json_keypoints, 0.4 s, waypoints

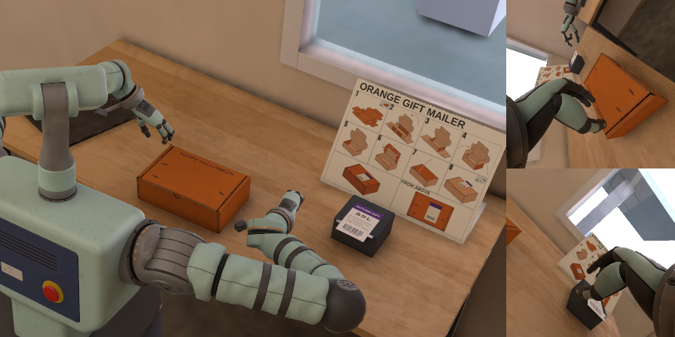R 489 -283 147, 59 -2 -81, 81 -1 59, 18, tips 13 18 105, 13 61 106, 5 36 63. L 528 129 169, 27 1 -96, -6 100 0, 37, tips 13 -15 105, 17 -64 105, 4 -64 105. Base. Camera -677 -700 1323, 69 32 -65, 46 -88 6
{"right": {"points": [418.4, -280.4, 243.7, 473.5, -282.9, 135.4, 504.4, -283.2, 157.8], "thumb": [12.9, 17.9, 104.7], "index": [12.9, 61.0, 105.5], "middle": [5.3, 36.5, 62.8]}, "left": {"points": [495.5, 127.4, 284.7, 526.3, 156.9, 169.0, 529.6, 100.5, 169.3], "thumb": [12.6, -14.8, 104.5], "index": [17.4, -63.9, 105.1], "middle": [3.7, -64.1, 105.1]}, "base": [0.0, 0.0, 0.000]}

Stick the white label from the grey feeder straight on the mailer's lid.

{"right": {"points": [425.5, -293.8, 236.7, 480.3, -294.9, 128.4, 511.0, -295.8, 150.5], "thumb": [12.7, 18.1, 104.6], "index": [12.7, 60.6, 105.5], "middle": [5.3, 36.5, 62.9]}, "left": {"points": [502.8, 113.4, 282.7, 532.7, 144.6, 167.3, 536.1, 87.9, 166.7], "thumb": [12.8, -14.6, 104.5], "index": [17.3, -64.0, 105.0], "middle": [3.8, -64.1, 105.1]}, "base": [38.4, -63.4, -0.071]}
